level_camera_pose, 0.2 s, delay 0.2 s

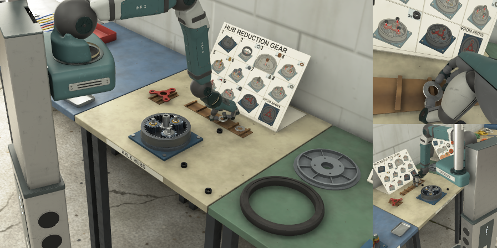R 172 1076 1726, -7 95 29, 98 0 22, 19, tips 17 22 106, 17 69 108, 6 43 72. Base. Camera 1084, 2 54 84, 100 -3 0
R543769681493595529598500522019t500500500i500500500m500500500 B500500500

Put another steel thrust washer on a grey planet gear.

R542764681492596525597501526016t500501500i501496499m500500496
